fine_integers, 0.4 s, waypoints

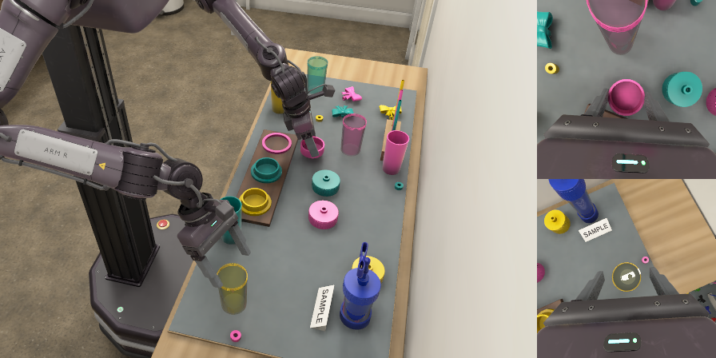R 394 -399 950, 47 -17 -87, -34 -94 0, 82. L 468 100 858, 33 10 -94, 31 -95 0, 62. Base. Camera 614 -995 1823, -17 69 -71, 97 24 1
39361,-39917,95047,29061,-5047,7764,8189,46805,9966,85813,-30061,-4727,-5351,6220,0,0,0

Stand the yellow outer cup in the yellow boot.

39300,-39891,95093,29057,-5048,7776,8189,38953,10910,88073,-30108,-4607,-5261,5277,-36,57,6
